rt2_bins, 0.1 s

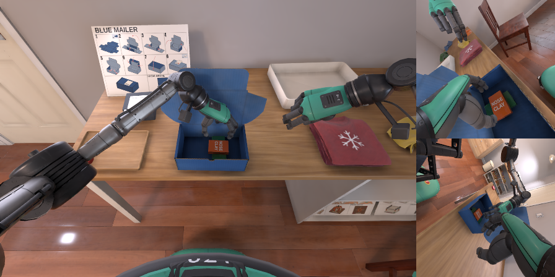R 456 -260 204, 40 6 -91, -14 99 0, 36, tips 15 21 124, 24 72 125, 6 72 125, -10 40 66, -21 39 60. L 495 -33 107, 1 0 -100, 4 100 0, 64, tips 15 -8 124, 24 -87 125, 7 -88 125, -10 -40 66, -21 -39 59. Base. Head 0 49. Camera 102 0 585, 61 0 -79, 0 -100 0

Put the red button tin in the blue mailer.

0 128 128 128 128 128 128 159 128 128 128 128 128 128 128 128 128 128 128 128 128 128 128 126 147 134 128 128 128 121 128 120 128 127 131 128 128 131 128 129 128 127 128 129 127 128 128 128 128 128
